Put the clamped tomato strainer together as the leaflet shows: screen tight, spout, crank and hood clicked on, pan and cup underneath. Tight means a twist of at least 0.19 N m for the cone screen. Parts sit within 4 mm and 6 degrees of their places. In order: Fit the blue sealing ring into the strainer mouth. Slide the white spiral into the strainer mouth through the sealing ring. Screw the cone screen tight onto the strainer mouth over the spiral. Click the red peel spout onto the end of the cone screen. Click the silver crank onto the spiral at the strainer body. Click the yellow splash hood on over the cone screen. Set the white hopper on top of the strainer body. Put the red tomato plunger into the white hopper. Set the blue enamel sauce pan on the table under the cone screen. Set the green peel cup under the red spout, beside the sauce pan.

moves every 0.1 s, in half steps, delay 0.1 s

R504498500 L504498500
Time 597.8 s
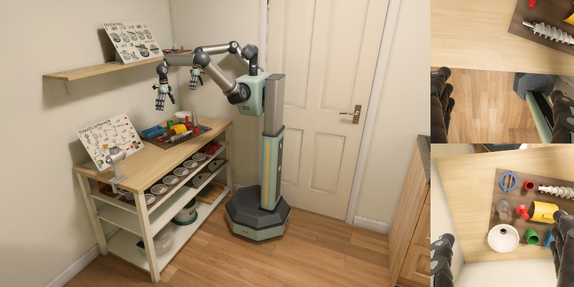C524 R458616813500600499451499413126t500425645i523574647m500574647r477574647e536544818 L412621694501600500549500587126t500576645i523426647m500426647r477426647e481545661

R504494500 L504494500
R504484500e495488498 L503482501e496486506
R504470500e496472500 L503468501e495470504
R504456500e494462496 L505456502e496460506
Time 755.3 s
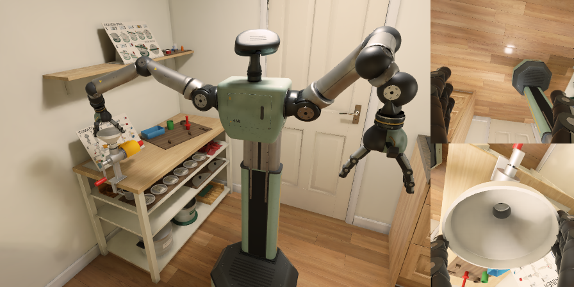C524 R340632612501597525400501500126t500419642i523575646m500578645r477575646e413541598 L604591404500600501408500540126t500576645i523426647m500426647r477426647e631514475

R504502500
R506506498
R504508500
R503508501
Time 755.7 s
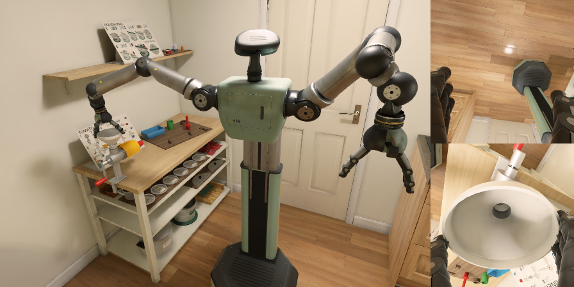C524 R340634612501597524400501500126t500419642i523575646m500578645r477575646e412542598 L604591404500600501408500540126t500576645i523426647m500426647r477426647e631514475

R503508501
R503508501
R503508503
R503508503
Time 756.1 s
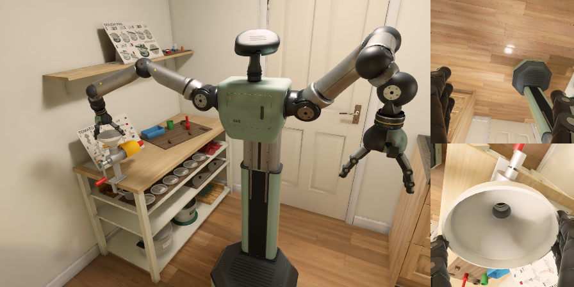C524 R340637612501597524400501500126t500419642i523574646m500578645r477574646e412543599 L604591404500600501408500540126t500576645i523426647m500426647r477426647e631514475

R504508500
R504508500t500518507r500490504
R503508501
R503508501
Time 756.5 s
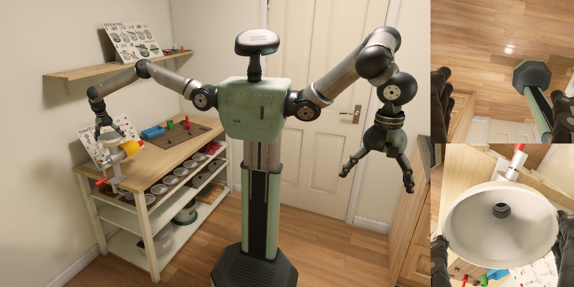C524 R340639612501597524400501500126t500419642i523574646m500577645r477574646e411544599 L604591404500600501408500540126t500576645i523426647m500426647r477426647e631514475

R503508501
R504506500
R504496500
hold
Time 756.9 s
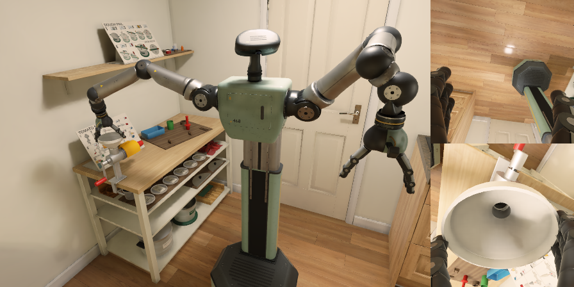C524 R341640612500597525400501500126t500419642i523574646m500577645r477574646e411545599 L604591404500600501408500540126t500576645i523426647m500426647r477426647e631514475

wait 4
Rt500511505i500495502m500492503r500495502
R503498501t500502501i500499501m500499501r500499501
Rt500499500i500501500m500501500r500501500
Rm500501500
Rt500500499i500501499m500500499r500501499
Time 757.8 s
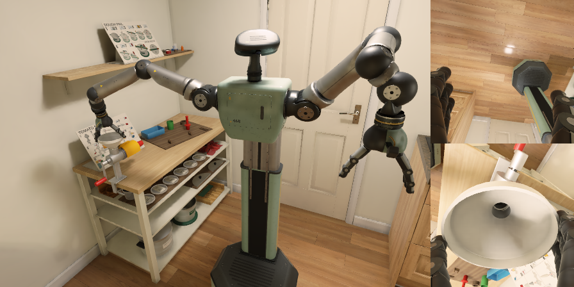C524 R340640612500597525400501500126t500416641i523576646m500579644r477576646e411545599 L604591404500600501408500540126t500576645i523426647m500426647r477426647e631514475

Rt500500499m500501499
Rt500497497i500504497m500504497r500504497
Rt500494496i500509495m500507495r500508495
Rt500492494i500511493m500509493r500511493
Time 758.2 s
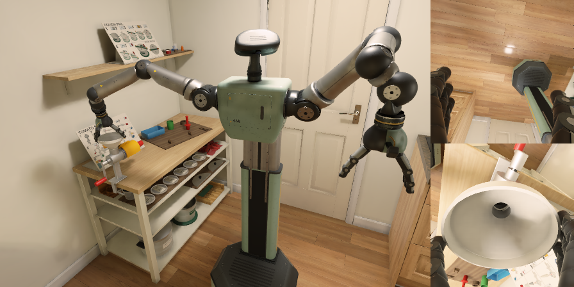C524 R340640612501597524400501500126t500414639i523579644m500582642r477579644e411545599 L604591404500600501408500540126t500576645i523426647m500426647r477426647e631514475

Rt500494496i500510494m500508495r500510494
Rm500504497
Rt500499499r500503498
R503492501i500501499
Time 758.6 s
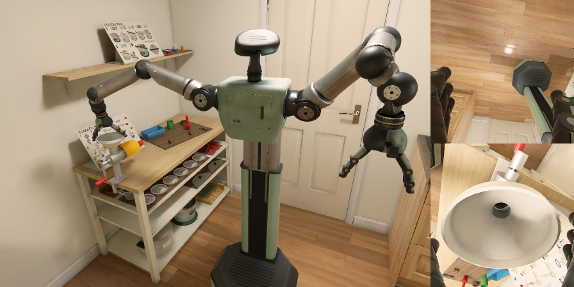C524 R340640612501597525400501500126t500409635i523589638m500589637r477589638e411545599 L604591404500600501408500540126t500576645i523426647m500426647r477426647e631514475

R503478501
R505460502
R505440502
R504438500
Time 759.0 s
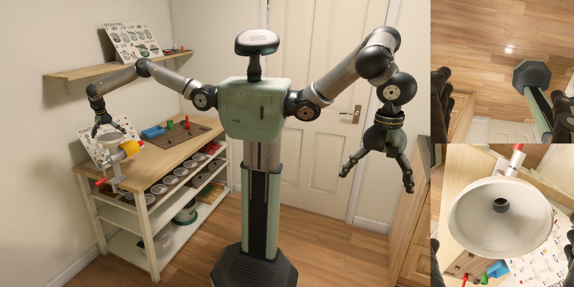C524 R340632612500597524400501500126t500410635i523589637m500589637r477589637e413541599 L604591404500600501408500540126t500576645i523426647m500426647r477426647e631514475

R503450501
R503470501
R503486501
R503496503
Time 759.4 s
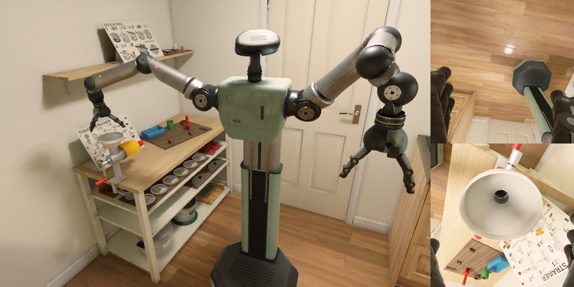C524 R340625612500597525400500500126t500409635i523589637m500589637r477589637e414537597 L604591404500600501408500540126t500576645i523426647m500426647r477426647e631514475

hold
hold
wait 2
R504496500
hold
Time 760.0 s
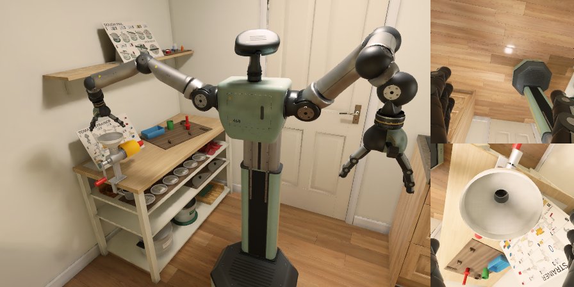C524 R341625612501597525400501500126t500409635i523589637m500589637r477589637e414537597 L604591404500600501408500540126t500576645i523426647m500426647r477426647e631514475

hold
R520498503497494499500i500498501r500497501
R539500507493490498500t500503503i500494504m500496503r500494504
R559500514491484499500t500507505i500491506m500493505r500491506
R570502516491482499500t500510507i500489507m500490507r500489507
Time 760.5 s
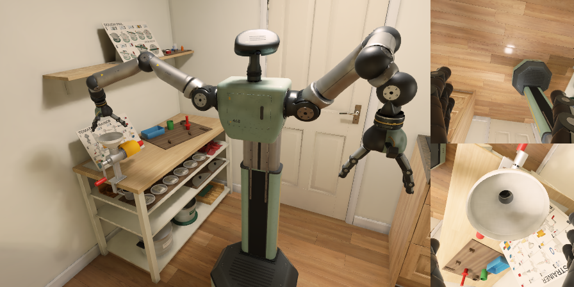C524 R346625613500598522400501494126t500410636i523586640m500587638r477585640e420533606 L603591404500600501408500540126t500576645i523426647m500426647r477426647e631514475

R561502513493484498500t500512507i500488506m500489507r500488506
R542500510495488498500t500512506i500488504m500489506r500488504
R520500503t500512504i500489502m500488503r500489502
Rt500509502i500490500m500488501r500490500
